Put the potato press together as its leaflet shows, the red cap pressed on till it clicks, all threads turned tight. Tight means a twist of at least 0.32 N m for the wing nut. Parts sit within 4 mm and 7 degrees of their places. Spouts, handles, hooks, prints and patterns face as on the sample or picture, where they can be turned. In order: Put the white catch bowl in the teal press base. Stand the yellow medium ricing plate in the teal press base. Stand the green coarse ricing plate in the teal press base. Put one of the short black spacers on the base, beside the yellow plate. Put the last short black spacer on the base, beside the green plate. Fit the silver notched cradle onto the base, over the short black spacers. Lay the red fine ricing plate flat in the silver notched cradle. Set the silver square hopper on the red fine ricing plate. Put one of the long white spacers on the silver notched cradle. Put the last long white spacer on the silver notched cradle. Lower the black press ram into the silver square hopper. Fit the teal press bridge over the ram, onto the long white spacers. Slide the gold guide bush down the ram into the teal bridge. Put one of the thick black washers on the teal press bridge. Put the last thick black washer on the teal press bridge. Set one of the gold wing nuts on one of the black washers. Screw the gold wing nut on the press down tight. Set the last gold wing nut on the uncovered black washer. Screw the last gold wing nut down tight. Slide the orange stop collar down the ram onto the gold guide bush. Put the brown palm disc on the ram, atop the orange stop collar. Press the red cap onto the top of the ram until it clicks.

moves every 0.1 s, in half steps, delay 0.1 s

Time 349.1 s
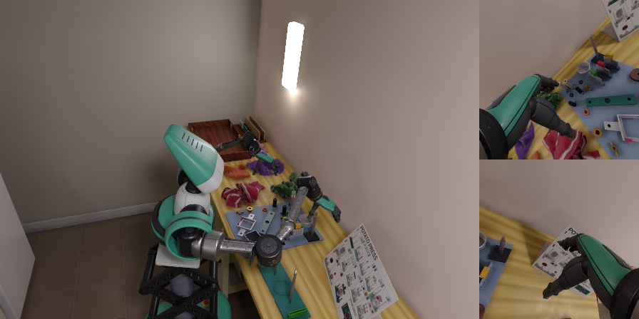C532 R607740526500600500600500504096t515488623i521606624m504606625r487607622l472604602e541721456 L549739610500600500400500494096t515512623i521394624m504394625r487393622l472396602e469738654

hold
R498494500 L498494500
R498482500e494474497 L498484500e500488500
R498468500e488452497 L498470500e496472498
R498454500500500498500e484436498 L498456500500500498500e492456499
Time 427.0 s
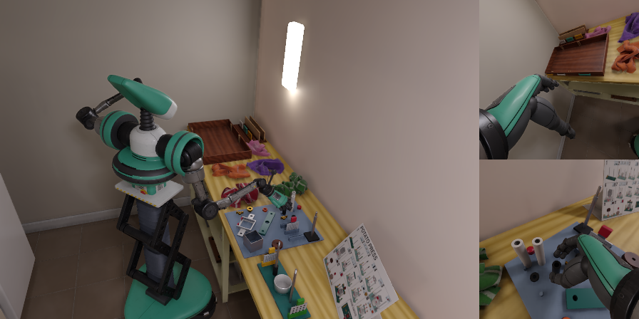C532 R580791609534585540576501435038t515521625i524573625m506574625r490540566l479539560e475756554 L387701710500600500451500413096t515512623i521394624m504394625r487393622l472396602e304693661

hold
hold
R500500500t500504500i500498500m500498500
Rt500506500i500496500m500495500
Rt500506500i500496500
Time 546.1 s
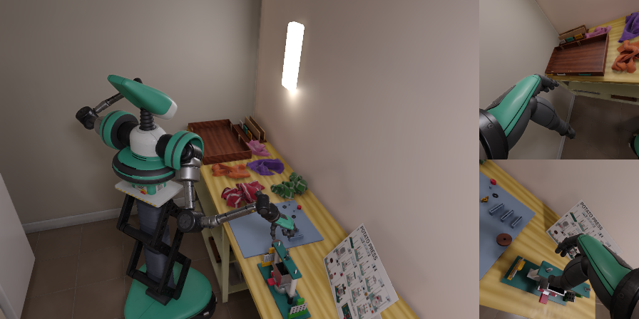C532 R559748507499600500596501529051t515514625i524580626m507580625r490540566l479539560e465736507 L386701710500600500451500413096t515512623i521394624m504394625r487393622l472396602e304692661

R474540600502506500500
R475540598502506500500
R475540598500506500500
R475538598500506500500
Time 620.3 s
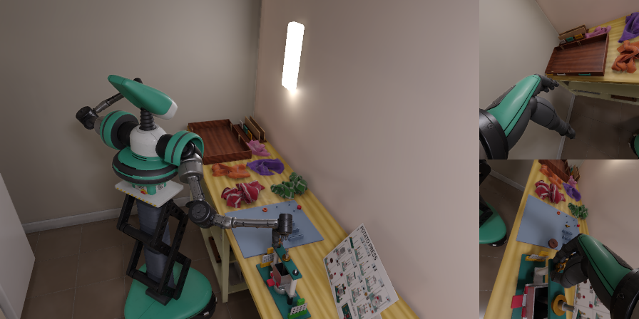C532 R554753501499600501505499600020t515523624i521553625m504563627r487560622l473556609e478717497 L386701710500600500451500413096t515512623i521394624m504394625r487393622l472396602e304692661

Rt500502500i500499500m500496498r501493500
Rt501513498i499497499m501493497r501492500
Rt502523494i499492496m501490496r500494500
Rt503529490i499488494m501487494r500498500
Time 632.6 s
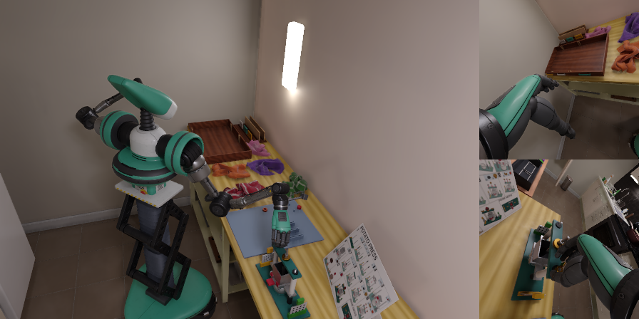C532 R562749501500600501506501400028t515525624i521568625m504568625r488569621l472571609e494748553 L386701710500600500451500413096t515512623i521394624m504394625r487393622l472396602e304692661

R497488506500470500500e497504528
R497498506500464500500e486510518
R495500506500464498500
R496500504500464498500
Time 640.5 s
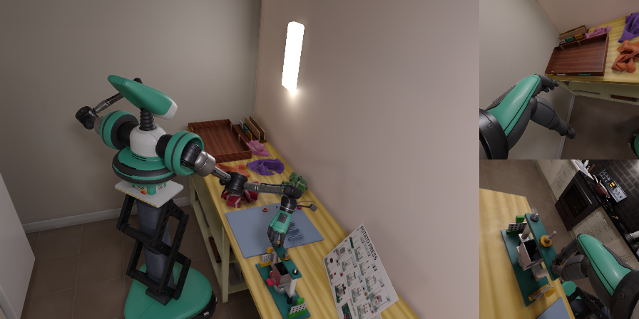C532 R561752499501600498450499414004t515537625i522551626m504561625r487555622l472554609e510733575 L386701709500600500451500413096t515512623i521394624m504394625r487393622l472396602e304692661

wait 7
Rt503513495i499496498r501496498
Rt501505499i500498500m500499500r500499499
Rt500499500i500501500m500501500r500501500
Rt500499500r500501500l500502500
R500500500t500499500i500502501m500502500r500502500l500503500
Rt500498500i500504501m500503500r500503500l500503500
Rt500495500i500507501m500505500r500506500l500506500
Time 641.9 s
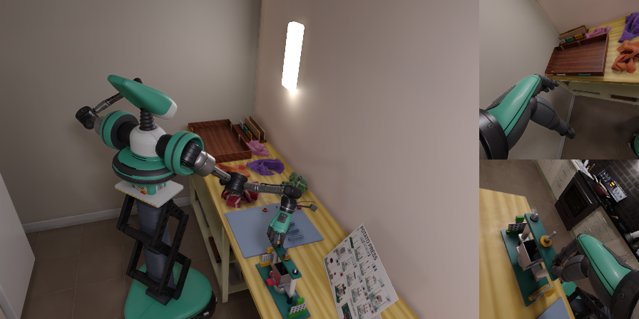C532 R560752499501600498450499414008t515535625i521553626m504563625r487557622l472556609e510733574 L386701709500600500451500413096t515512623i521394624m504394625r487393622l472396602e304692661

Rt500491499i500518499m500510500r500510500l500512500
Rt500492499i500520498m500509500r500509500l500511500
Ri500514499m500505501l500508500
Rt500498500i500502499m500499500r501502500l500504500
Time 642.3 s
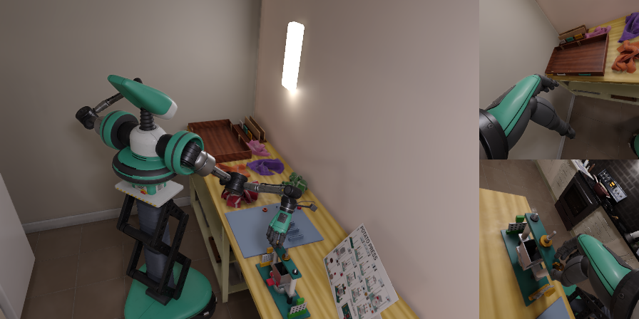C532 R561752499501600498450499414031t515526624i521571626m504573625r487568622l472569609e510733575 L386701710500600500451500413096t515512623i521394624m504394625r487393622l472396602e304692661

Rm500497500
Rm500496500
hold
hold
R501480510502496500500e508486515
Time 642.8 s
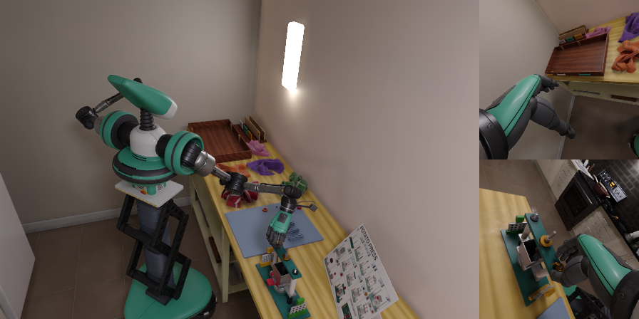C532 R561752499501600498450499414029t515525624i521569625m504569625r488569622l472571609e510733574 L386701710500600500451500413096t515512623i521394624m504394625r487393622l472396602e304692661

R502464518504492502500e513476528
R502470514502480500500e503486525
R501488506500468500500
R500498504500464500500
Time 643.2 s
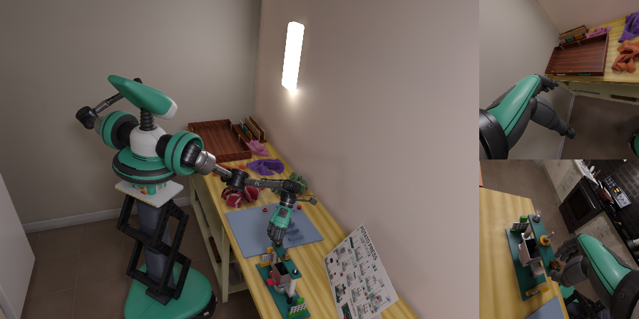C532 R561747502501600500462500407029t515525624i521569625m504569625r488569622l472571609e511731579 L387701710500600500451500413096t515512623i521394624m504394625r487393622l472396602e304692661

R500500502500462500500
R502498500500462500500
R502498502502462500500
R500500504502462500500
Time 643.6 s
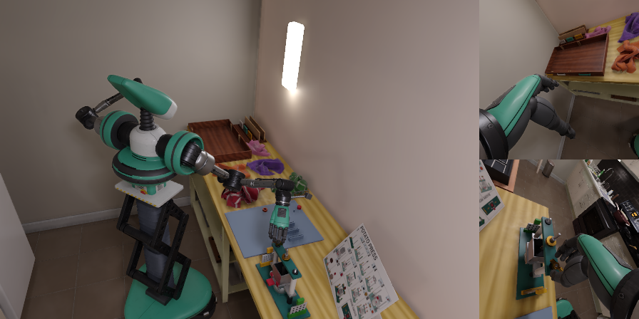C532 R561747503501600500490500401029t515525624i521569625m504569625r488569622l472571609e507734582 L386701710500600500451500413096t515512623i521394624m504394625r487393622l472396602e304692661

R500500504500464500500
R500498502500464500500
R500498502500462500500
R500500502500462500500
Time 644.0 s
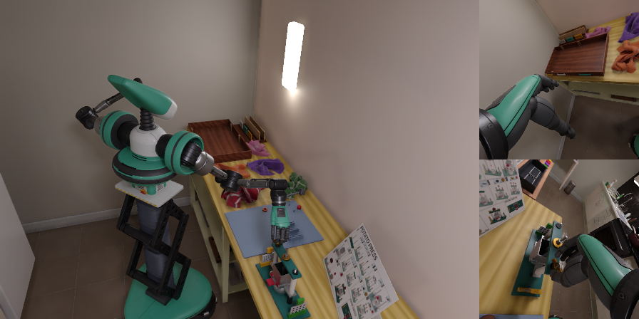C532 R561747503501600501518500402029t515525624i521569625m504569625r488569622l472571609e504736583 L386701710500600500451500413096t515512623i521394624m504394625r487393622l472396602e304692661

R500500502500464500500
R500500504502464500500
R498498504500462500500
R498498504500462498500
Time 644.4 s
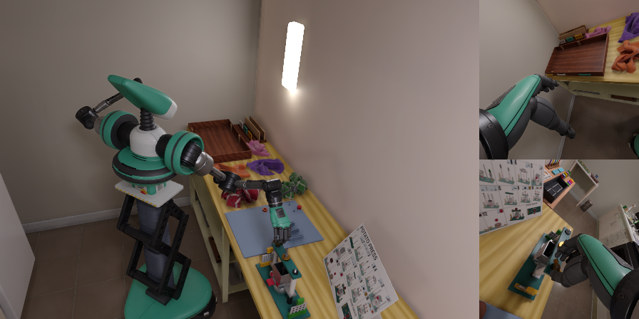C532 R561747504501600501545500411029t515525624i521569625m504569625r488569622l472571609e502738583 L387701710500600500451500413096t515512623i521394624m504394625r487393622l472396602e304692661

R496500502500462498500
R496500502500464500500e494512485
R498500504500464500500
R498500504500462500500
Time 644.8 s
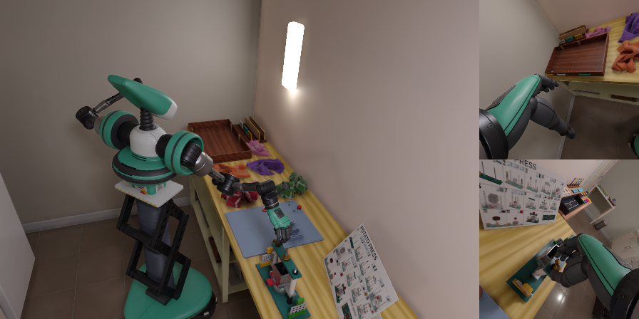C532 R561747505501600500565500424029t515525624i521569625m504569625r488569622l472571609e501740581 L386701710500600500451500413096t515512623i521394624m504394625r487393622l472396602e304692661

R498500504500462500500
R496498502500464500500
R498498502500464500500
R498500502500462500500
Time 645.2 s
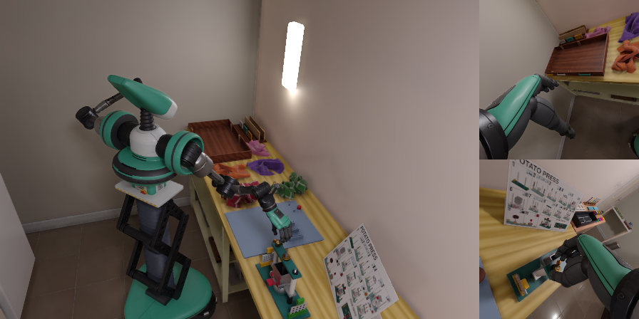C532 R560746506501600500585499448029t515525624i521569625m504569625r488569622l472571609e500742577 L386701710500600500451500413096t515512623i521394624m504394625r487393622l472396602e304692661

R496500502500462500500
R496500500502462500500
R496500500502462500500
R496500500500464500500
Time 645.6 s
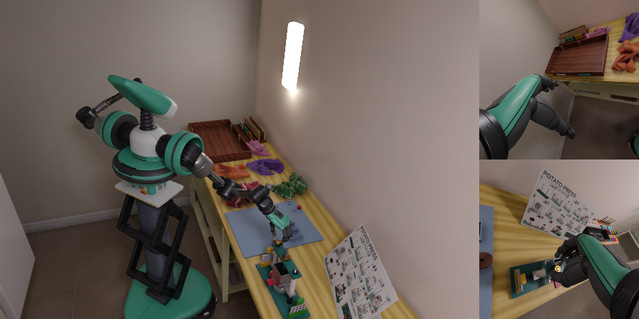C532 R559747506501600500597499474029t515525624i521569625m504569625r488569622l472571609e502742572 L386701710500600500451500413096t515512623i521394624m504394625r487393622l472396602e304692661

R496500500500464500500
R496500500500462500500
R496498500500462500500
R496498500500464500500
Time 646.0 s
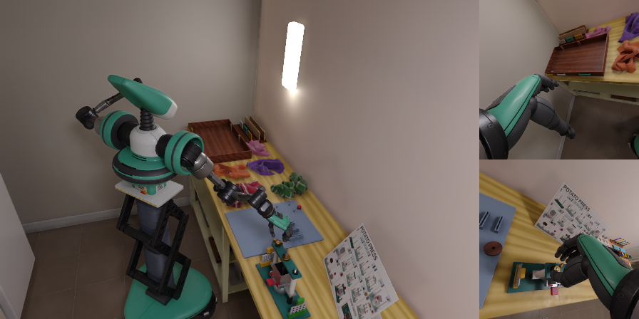C532 R558747506501600500600499499029t515525624i521569625m504569625r488569622l472571609e502742567 L386701710500600500451500413096t515512623i521394624m504394625r487393622l472396602e304692661

R496500500500464500500e496504463
R496502502502470500500
R496502502502476500500
R498500500500480500500e475518455
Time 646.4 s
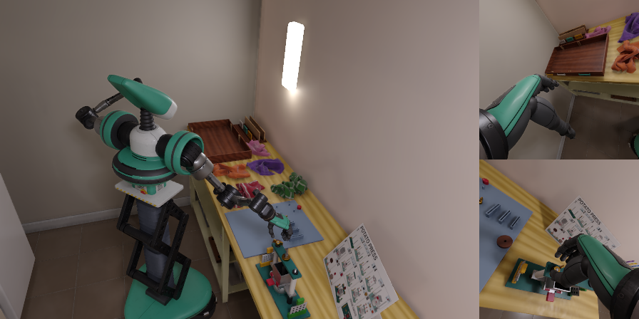C532 R557747506501600500597499523029t515525624i521569625m504569625r488569622l472571609e502742560 L386701710500600500451500413096t515512623i521394624m504394625r487393622l472396602e304692661

R498500500500478500500e443534419
R496500498500472500500e437528404
R494500495502466500500e448512411
R494500497502462500500e459500421
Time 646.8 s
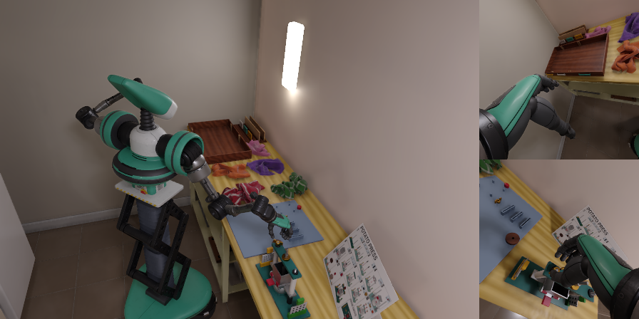C532 R556747506500600500590500545028t515525624i521569625m504569625r488569622l472571609e491747541 L386701710500600500451500413096t515512623i521394624m504394625r487393622l472396602e304692661

R496500498502462500500e466492430
R498500498500464500500e473486438
R498500498500464498500e478484443
R496500496500462498500e482480448
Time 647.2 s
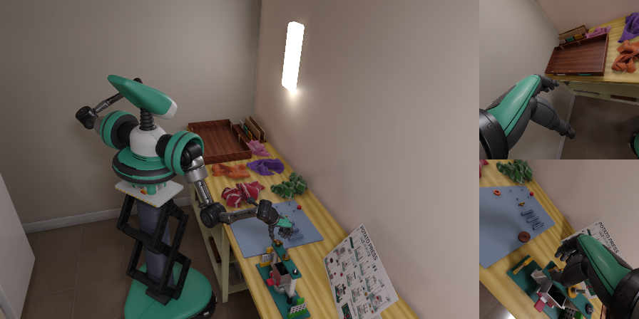C532 R556747506500600500574500568028t515525624i521569625m504569625r488569622l472571609e485745528 L387701710500600500451500413096t515512623i521394624m504394625r487393622l472396602e304692661

R496500496502462500500e486476450
R496498498502464500500e487472452
R496502498500464500500e489474456
R498506496500466500500e492476465
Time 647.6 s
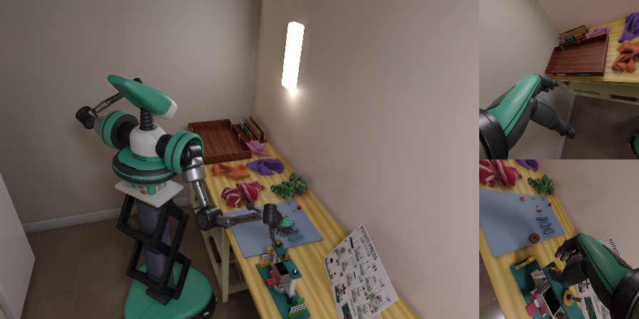C532 R555748505500600500552499585028t515525624i521569625m504569625r488569622l472571609e482739517 L386701709500600500451500413096t515512623i521394624m504394625r487393622l472396602e304692661

R498516498500472500500e491482473
R498528500e480490480
R498532500500496500500e478498485
R500520500e487500492
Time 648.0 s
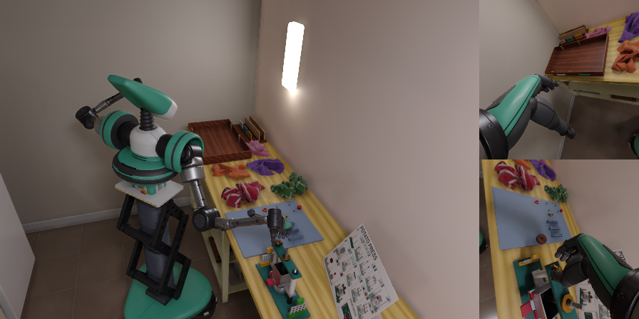C532 R554752505500600500541500591028t515525624i521569625m504569625r488569622l472571609e480737513 L387701710500600500451500413096t515512623i521394624m504394625r487393622l472396602e304692661

hold
hold
R500498500
R500498498t500504500i500496500m500495500r500495500l500495500
R499494492e497492492
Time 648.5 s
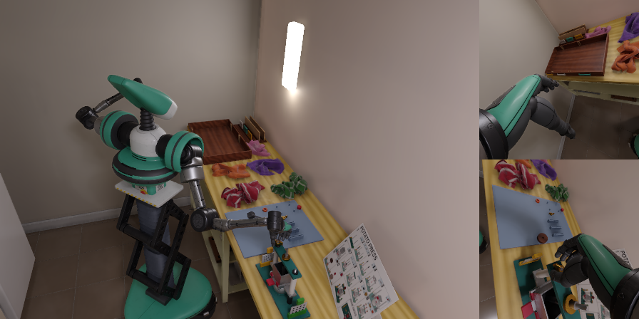C532 R554754505500600501541499591028t515525624i521568625m504569625r488568622l472571609e478737512 L387701710500600500451500413096t515512623i521394624m504394625r487393622l472396602e304692661

R499492490t500504500i500496500m500495500r500495500l500495500e496488485
Rt500504500i500496500m500495500r500495500l500495500
R498498498502500500500t500504500i500496500m500495500r500495500l500495500
Rt500504500i500496500m500499500r500495500l500495500
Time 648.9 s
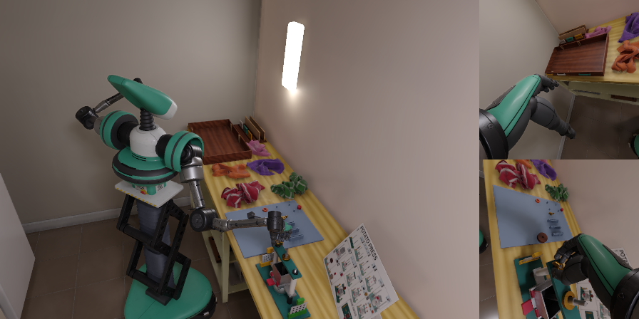C532 R554753503500600501541499591016t515531624i521562625m504562626r488560622l472562609e478735510 L386701710500600500451500413096t515512623i521394624m504394625r487393622l472396602e304692661

R500500500t500504500i500496500m500500499r500495500l501495500
Rt500504500i500496500r500495500l501495500
Rt500504500i500495500r500494500l500495500
Rt500504500i500495500r500497500l500495500
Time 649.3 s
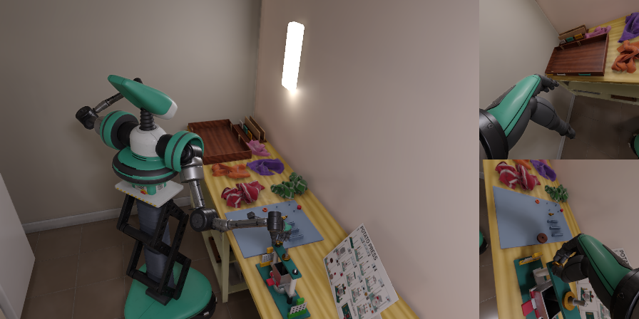C532 R554753503500600501541499591010t515536624i521558625m504563625r488555622l473557609e478735510 L387701710500600500451500413096t515512623i521394624m504394625r487393622l472396602e304692661

Rt500504500i500495500r500500499
R500500498500506500500i500499500
R500502500500520500500t500506498i499497499m500498500r500497499l500502500e475500489
R502502502500532500500t501513495i499493497m500496499r500497499e456496481
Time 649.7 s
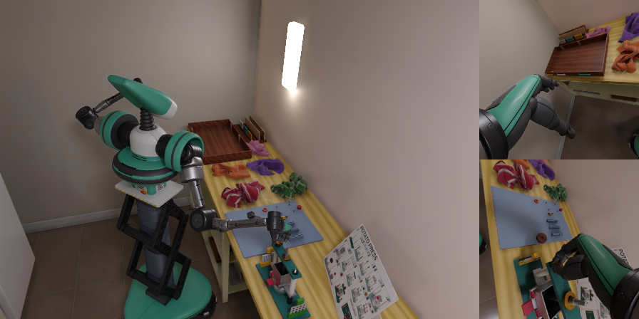C532 R554753504500600501547499589006t515538625i521555626m504562625r487556622l472553609e475735510 L387701710500600500451500413096t515512623i521394624m504394625r487393622l472396602e304692661

R502500502500538500500t502519492i499490496m501494498r501496498e457500487
R502500502500540500500i499490495r501495498
R502502502500540500500t502518493i499488496m500494498r501496498l500499500
R502502504500540500500i500488495
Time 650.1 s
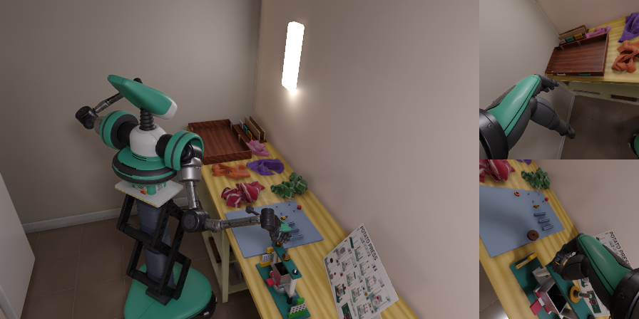C532 R555753504500600501569499572003t516540624i520555625m504561625r488554622l472555609e468737509 L386701710500600500451500413096t515512623i521394624m504394625r487393622l472396602e304692661

R502502502500538500500i500487495r500497499
R502502502500538500500r500498499
R502502502500538500500
R502502502500538500500
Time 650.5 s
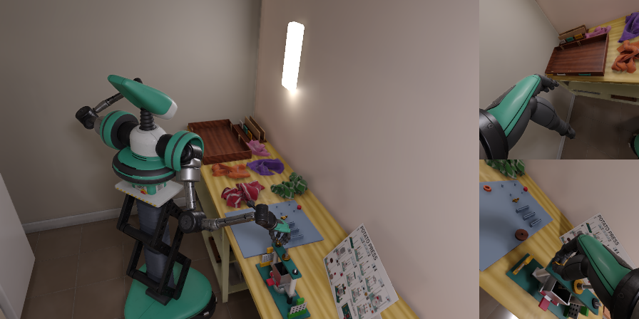C532 R555753505500600501585499553003t515540624i521554625m504561625r487555622l472554609e465740512 L387701710500600500451500413096t515512623i521394624m504394625r487393622l472396602e304692661

R502502502500538500500
R502502502500540500500
R502502502500540500500
R502502502500538500500
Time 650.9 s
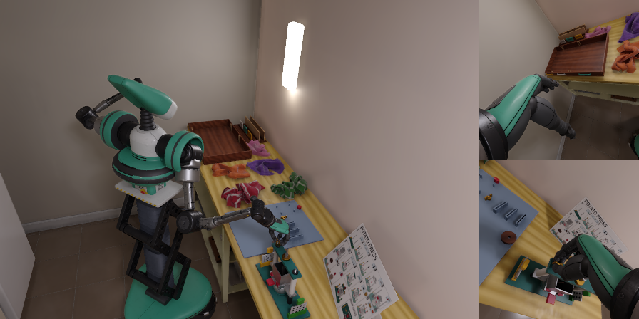C532 R556753505500600501597499523003t515540624i521554625m504561625r487555622l472554609e462744516 L387701710500600500451500413096t515512623i521394624m504394625r487393622l472396602e304692661

R504502502500538502500
R504502502500538502500
R504502502500538500500
R504502502500538500500
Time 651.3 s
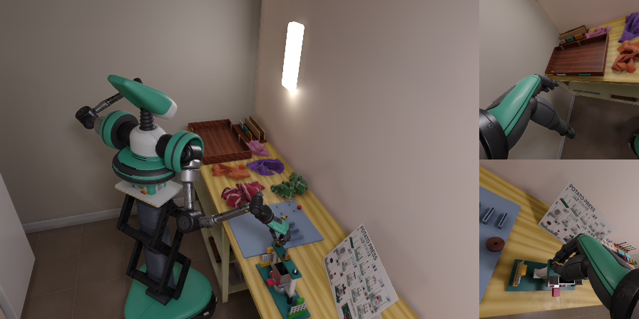C532 R557753506500600501600500495003t515540624i521554625m504561625r487555622l472554609e461746519 L386701710500600500451500413096t515512623i521394624m504394625r487393622l472396602e304692661

R504502500500540502500
R504502500500540502500
R504502500500538500500
R504502500500538500500
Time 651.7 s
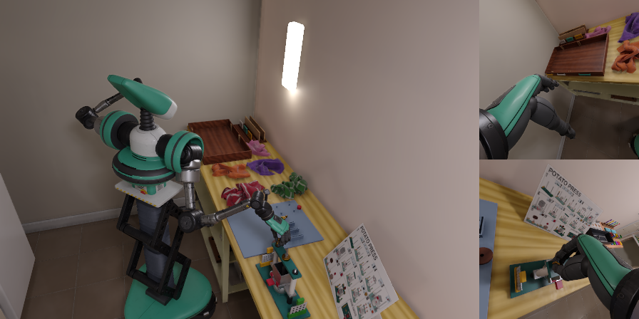C532 R558753505500600501594500466003t515540624i521554625m504561625r487555622l472554609e463748523 L386701710500600500451500413096t515512623i521394624m504394625r487393622l472396602e304692661

R504502500500538502500i499489495m501494497r500498500
R504502500500532502500
R502502500500518500500
Rr501497499
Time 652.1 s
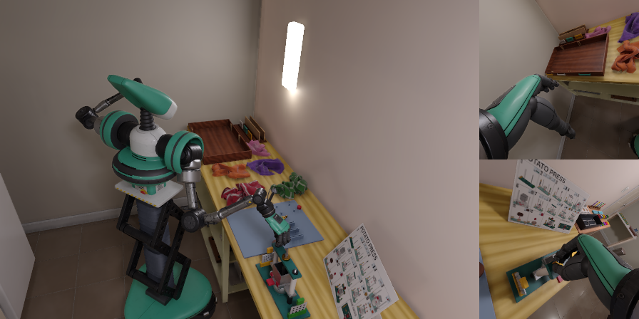C532 R559753505500600501585500447003t515540624i521554625m504561625r487555622l472554609e466749525 L386701710500600500451500413096t515512623i521394624m504394625r487393622l472396602e304692661

hold
hold
R502502500500516502500t502521491i499487495m500493497
R504504500500532502500t503525489i498485494m500492497r500496499
R506504499500538500500t503526488i498484493
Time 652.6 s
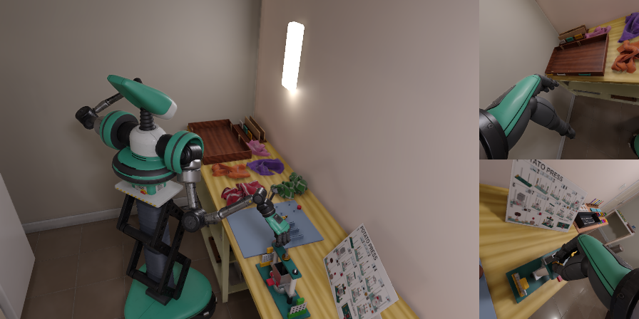C532 R559753505500600501582500443003t515540624i522554625m504561625r488555622l472554609e467749525 L386701709500600500451500413096t515512623i521394624m504394625r487393622l472396602e304692661

R504504498500540500500
R504504496500540500500i500483493r500496499
R504504496502540500500
R502502496502540500500e527496507
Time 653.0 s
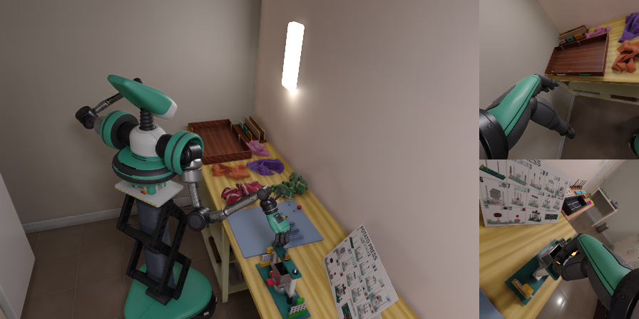C532 R560753504500600500563500422002t515540624i519555625m504560625r487554622l472554609e472750528 L386701710500600500451500413096t515512623i521394624m504394625r487393622l472396602e304692661

R502502496500538502500
R502504496500538502500
R502502496500540500500
R500502496500540500500i503482492
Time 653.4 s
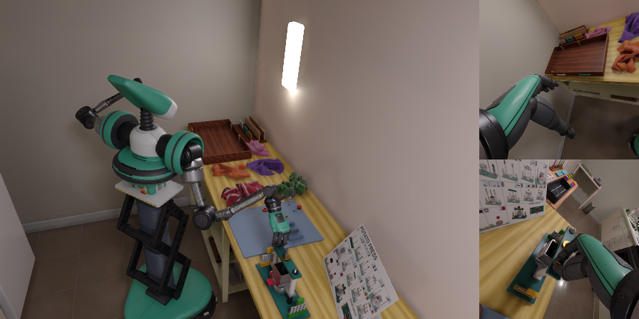C532 R561753503500600501535501406002t514540624i517555625m504560625r487553622l472554609e479749531 L386701710500600500451500413096t515512623i521394624m504394625r487393622l472396602e304692661

R500502496500540502500
R502502496500538500500
R503500494500540500500t503521490i494492496m500490496r501496499l500499500e538496535
R501498494500540500500t503517493i495495498m500490496r501498499e547500562
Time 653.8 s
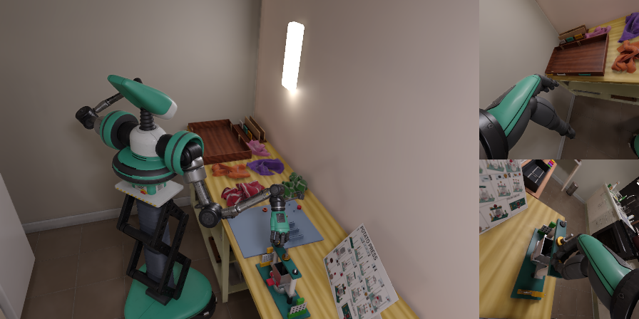C532 R561753502500600501510501401000t515545622i525546623m504561625r487552622l472554609e484748533 L387701710500600500451500413096t515512623i521394624m504394625r487393622l472396602e304692661

R501500494500538500500t504521490i495493497r500499500e548498572
R498500496500538500500t503517492m501492497r501500500e545492566
R496500498500538500500t504518490i498487494m501493497r500499500e544484557
R496500498500540500500e542480551
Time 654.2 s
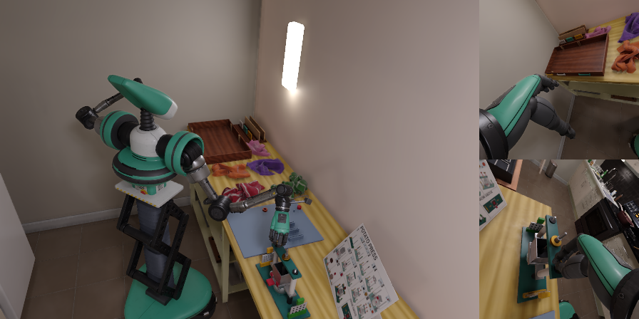C532 R562753501501600501482501402000t513548621i521551625m503559625r487552622l472553609e494747546 L387701709500600500451500413096t515512623i521394624m504394625r487393622l472396602e304692661

R496500498500540500500t505519490r501496499e541476545
R496500498500538500500e540474539
R496500498500536500500r501497499e535472532
R498500500500522502500m500492497
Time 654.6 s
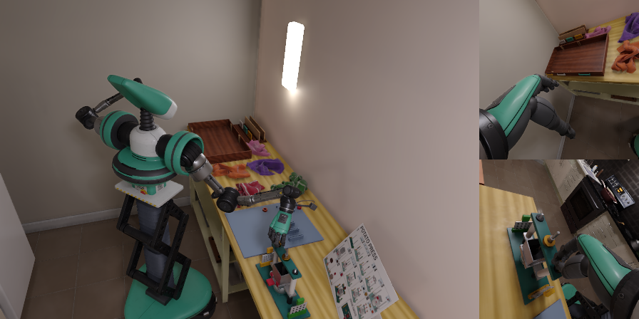C532 R561753500501600501455501411000t514548621i523549624m504560625r487552622l472553609e503742556 L387701709500600500451500413096t515512623i521394624m504394625r487393622l472396602e304692661

hold
R500500502500502500500t504518491
hold
hold
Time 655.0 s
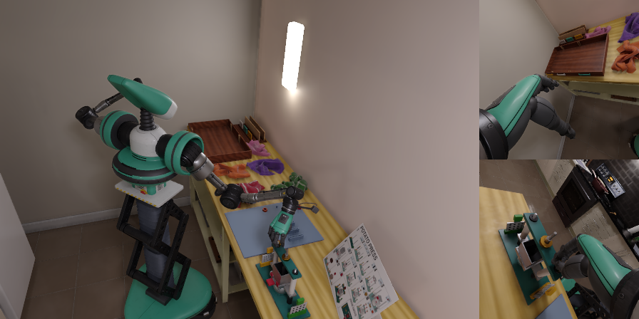C532 R561753499500600500445500416000t514549621i523549624m503560625r487552622l472553609e506740558 L386701709500600500451500413096t515512623i521394624m504394625r487393622l472396602e304692661

Rt503514493i497491496m501494497r500498499
Rt501505498i499497499m500498499r500499500
Rt500499500i500501500m500501500r500501500l500501500
Rt500498500m500501500r500502500l500502500
Rt500497500i500501499m500502500r500502500l500503500
Rt500497500i500501499m500502500r500503500l500503500
Rt500490502i500506500m500506500r501508500l500507500
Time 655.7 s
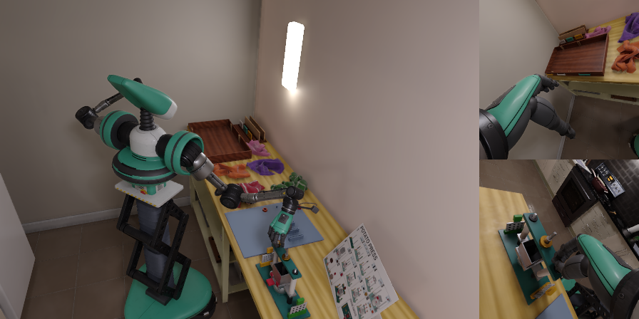C532 R561753499500600500445500416000t514548621i524553625m504562625r487555623l472556609e506739558 L387701709500600500451500413096t515512623i521394624m504394625r487393622l472396602e304692661

Rt500478503i500513501m500510500r500518500l500510500
Rt500476504i498513501m500507500r501513499
Ri498510500m500502500r500506499l500509500
Rt500495501i498504500m500498500
